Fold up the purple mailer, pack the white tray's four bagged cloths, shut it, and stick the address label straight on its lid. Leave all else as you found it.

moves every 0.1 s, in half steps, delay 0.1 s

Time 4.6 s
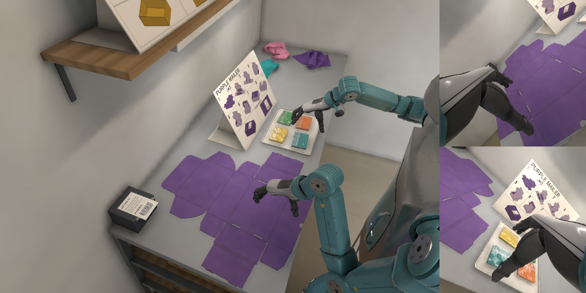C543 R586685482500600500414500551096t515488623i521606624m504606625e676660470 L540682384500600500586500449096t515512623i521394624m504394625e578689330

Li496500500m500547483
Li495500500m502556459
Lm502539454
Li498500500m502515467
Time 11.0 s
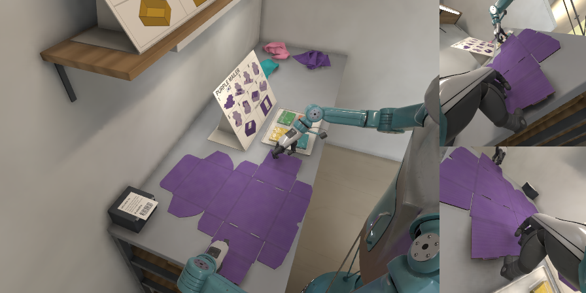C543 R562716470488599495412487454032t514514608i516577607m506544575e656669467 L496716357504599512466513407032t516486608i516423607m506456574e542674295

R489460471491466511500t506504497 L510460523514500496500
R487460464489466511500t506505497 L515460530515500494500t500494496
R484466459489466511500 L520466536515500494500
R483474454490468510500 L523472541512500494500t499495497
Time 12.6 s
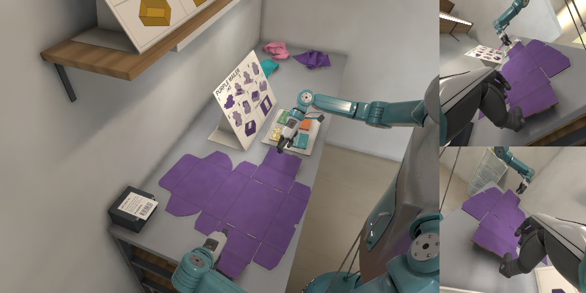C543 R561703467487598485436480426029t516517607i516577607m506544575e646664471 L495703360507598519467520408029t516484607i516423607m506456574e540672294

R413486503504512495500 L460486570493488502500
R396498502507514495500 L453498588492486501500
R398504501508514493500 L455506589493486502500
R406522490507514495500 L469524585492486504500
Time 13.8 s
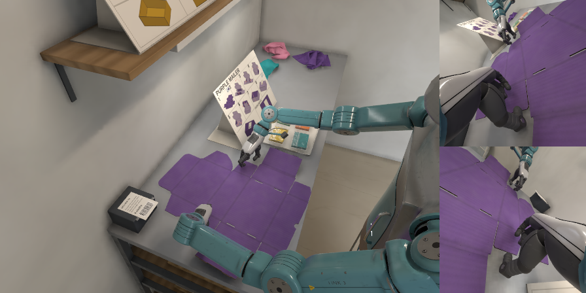C543 R527719463493599493423490437029t516517607i516577607m506544575e610661458 L484719390502599510482510402029t516484607i516423607m506456574e534664324

hold
L498500499
R499502494500504500500 L491502498500502500500
R499504489500506500500 L486504499500506500500
R499512492 L490512500
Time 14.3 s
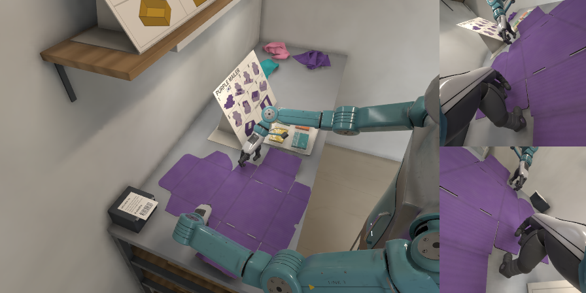C543 R527719463492599493423490437029t516517607i516577607m506544575e611661458 L483719390502599510482510402029t516484607i516423607m506456574e533663325

R498518496 L499516502
R497514495 L503512505
R495506491 L505504509
R496506489 L505502509
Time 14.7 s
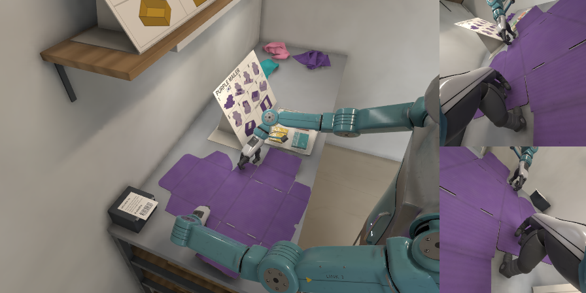C543 R526722461492599493422490439029t516517607i516577607m506544575e611662456 L483722391502599510480510403029t516484607i516423607m506456574e532661328

R496504492 L504502508
R495500491 L504498508t500499500
R495494491 L505490507
R496484489 L505482507
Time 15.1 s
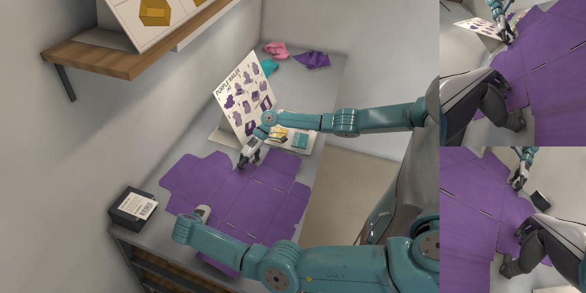C543 R526721461493600494422491439031t515515607i516577607m506544575e611662456 L483721392502600510480510403031t515485608i516423607m506456574e532661327

R496476489t501502499 L507478508503500500500t501497499
R494470488495504506500 L507470511507496498500t502497498
R490464487493510509500t502503499 L507464513512490497500
R486458482491518511500 L510460523515482497500t503496498
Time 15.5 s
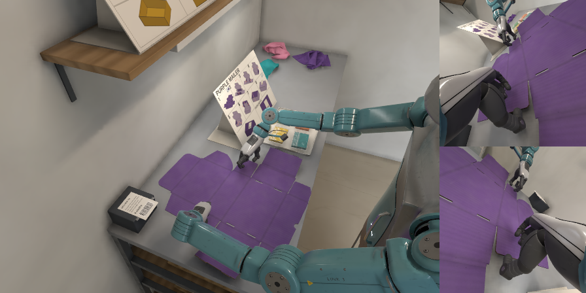C543 R525717460491599493421489439032t515514608i516577607m506544575e613663457 L483717392502599511481512403031t514485608i516423607m506456574e533663325

R481456475490524513500t502504498e534518509 L513460528515476497500t502496498
R476464469492528514500t503504498 L518466535515472497500t502496498
R474474465492528514500t503504498 L519476538514472498500
R473488461494528511500 L519488540511472499500
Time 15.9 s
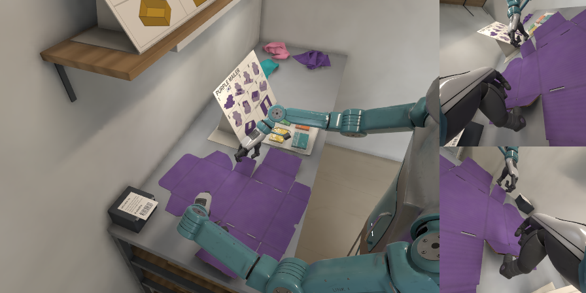C543 R522707457481598491414479454029t516517607i516577607m506544575e619666460 L485707397500598522496522402028t516482606i516423607m506456574e537669321

R473500463495528506500 L517498539508470499500t501500500
R475510467496528505500t500499500 L514508537507470501500t501502500e531528499
R474520472498530506500t500497501 L513518536504472501500t500503501e525522494
R469528475499532504500t498496501 L507526539503470500500e519514502
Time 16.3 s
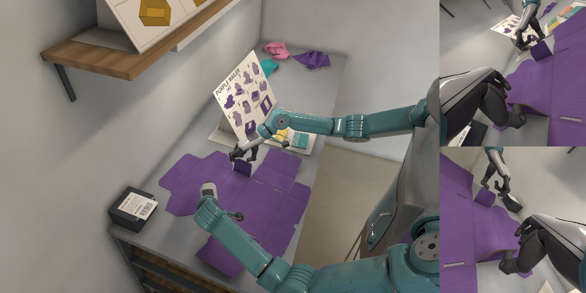C543 R517703450474596492408473473025t518521605i516577607m506544575e621670456 L489703404495596528517528405025t518480605i516423607m506456574e543675320

R460524473500532503500t499496501 L504526547503468500500t499503501e517510514
R465520470500530500500t499497501 L511520544502468501500t499502500e515506520
R470526466500528497500t499498501 L517526539497472500500t499502500e515506522
R478532470501522496500 L517532534496478499500e513502523
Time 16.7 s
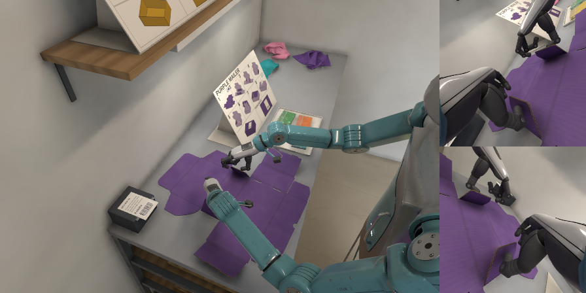C543 R509710444472596499404472497030t516516607i516577607m506544575e616676444 L491709414488596526540528413029t516483607i516423607m506456574e547677324

R484536475501516496500 L513536528497484498500e508500519
R488536483501510496500 L510536520497492498500e505498517
R491532488 L506532512
R495518493501500498500 L505518507498500499500
